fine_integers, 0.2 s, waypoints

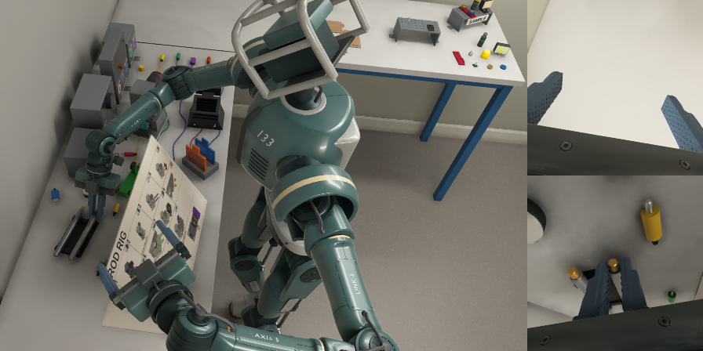R 528 -115 25, 20 41 -89, -90 44 0, 13. L 410 289 458, 36 -90 -24, 87 42 -28, 110. Base. Camera 366 757 1226, -22 -60 -77, -97 22 10
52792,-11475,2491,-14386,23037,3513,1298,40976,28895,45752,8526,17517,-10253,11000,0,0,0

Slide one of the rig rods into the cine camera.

52679,-11962,4491,-14407,23092,3483,0,40936,28891,45688,8526,17517,-10253,11000,-61,-6,-3
